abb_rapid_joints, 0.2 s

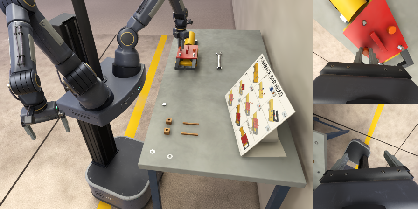R joints 26 -27 -35 126 -29 61 0, 98 -450 1075, 0 0 -100, -76 -65 0, 110. L joints 28 33 -53 101 30 41 -32, 215 583 920, 0 0 -100, 86 -51 0, 18. Torso joints 591. Base. Camera 750 -823 1712, -36 67 -65, 90 42 -7
T_ROB_R: MoveAbsJ [26.0,-27.1,-35.4,126.0,-28.8,61.2,-0.3], vmax, fine, tool0;
T_ROB_R: g_MoveTo 110.0;
T_ROB_L: MoveAbsJ [27.9,32.8,-53.1,101.5,30.4,41.0,-32.4], vmax, fine, tool0;
T_ROB_L: g_MoveTo 18.2;
Set_torso [591.2];
Set_base [0.0,0.0,0.0];

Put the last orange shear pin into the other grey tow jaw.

T_ROB_L: MoveAbsJ [28.3,33.4,-52.6,101.3,30.7,40.6,-32.5], vmax, fine, tool0;
T_ROB_L: g_MoveTo 0.4;
